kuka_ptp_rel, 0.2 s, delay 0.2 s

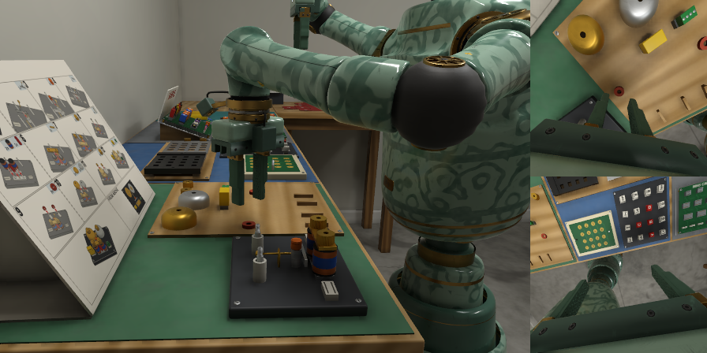R joints 131 58 -79 122 -110 144 -164, 332 -245 302, 0 0 -100, 0 -100 0, 110. L joints 80 51 -69 109 -142 123 -37, 475 250 57, 0 0 -100, -76 -65 0, 34. Torso joints 293. Base. Camera 488 893 266, -6 -96 -27, -100 6 1

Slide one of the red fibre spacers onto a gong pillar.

R: PTP_REL {A1 0.02, A2 0.05, A3 0.02, A4 0.04, A5 0.02, A6 0.01, A7 0.00}
L: PTP_REL {A1 -2.54, A2 -0.35, A3 -0.31, A4 -0.49, A5 -0.79, A6 -2.69, A7 1.18}
